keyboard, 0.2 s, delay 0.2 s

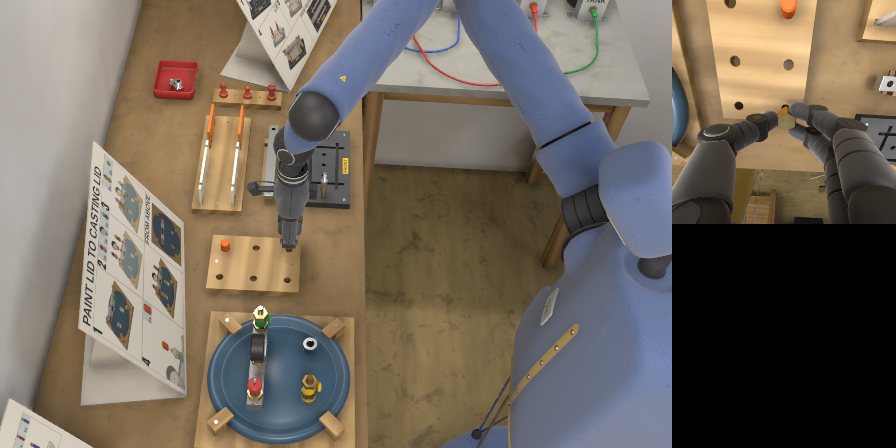R -4 1316 1051, -1 100 0, 1 0 100, 12, tips 0 -18 175, 15 17 177, -15 17 177. Base. Camera 1389, 5 77 64, 100 -7 0

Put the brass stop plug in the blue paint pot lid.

> d7 r32 s30 x12
